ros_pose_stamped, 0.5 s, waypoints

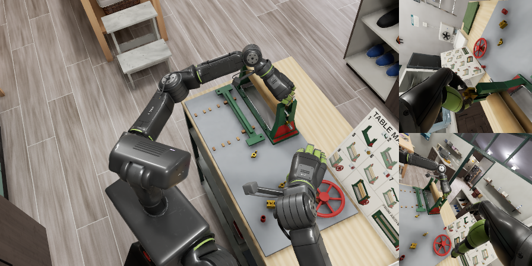R 349 -198 474, 29 17 -94, 81 47 34, 96, tips 15 -12 123, 21 106 124, 4 106 125, -13 107 122, -28 104 102. L 642 101 257, 52 -13 -84, 26 97 1, 10, tips 15 -28 124, 15 -62 125, 7 -45 62, -10 -42 56, -22 -42 51. Base. Camera -44 -434 1310, 28 50 -82, 78 -61 -11
right_pose: {position: {x: 0.3485, y: -0.1979, z: 0.4743}, orientation: {x: 0.491, y: 0.854, z: 0.151, w: 0.085}}
right_gripper: {position: 0.0960}
right_thumb: {thumb_x: 0.0150, thumb_y: -0.0120, thumb_z: 0.1231}
right_index: {index_x: 0.0211, index_y: 0.1056, index_z: 0.1242}
right_middle: {middle_x: 0.0040, middle_y: 0.1063, middle_z: 0.1253}
right_ring: {ring_x: -0.0125, ring_y: 0.1067, ring_z: 0.1216}
right_little: {little_x: -0.0281, little_y: 0.1044, little_z: 0.1022}
left_pose: {position: {x: 0.6422, y: 0.1009, z: 0.2567}, orientation: {x: 0.125, y: 0.952, z: -0.032, w: 0.277}}
left_gripper: {position: 0.0104}
left_thumb: {thumb_x: 0.0151, thumb_y: -0.0280, thumb_z: 0.1242}
left_index: {index_x: 0.0154, index_y: -0.0617, index_z: 0.1252}
left_middle: {middle_x: 0.0067, middle_y: -0.0451, middle_z: 0.0624}
left_ring: {ring_x: -0.0098, ring_y: -0.0421, ring_z: 0.0560}
left_little: {little_x: -0.0220, little_y: -0.0417, little_z: 0.0507}
base: {forward: 0.0000, left: 0.0000, turn_left: 0.000}

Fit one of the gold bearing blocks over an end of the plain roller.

right_pose: {position: {x: 0.3485, y: -0.1978, z: 0.4743}, orientation: {x: 0.491, y: 0.854, z: 0.151, w: 0.086}}
left_pose: {position: {x: 0.6412, y: 0.1013, z: 0.2500}, orientation: {x: 0.129, y: 0.958, z: -0.024, w: 0.257}}
left_gripper: {position: 0.0000}
left_thumb: {thumb_x: 0.0162, thumb_y: -0.0424, thumb_z: 0.1202}
left_index: {index_x: 0.0175, index_y: -0.0479, index_z: 0.1205}
left_middle: {middle_x: 0.0066, middle_y: -0.0452, middle_z: 0.0624}
left_ring: {ring_x: -0.0099, ring_y: -0.0415, ring_z: 0.0567}
left_little: {little_x: -0.0214, little_y: -0.0410, little_z: 0.0512}
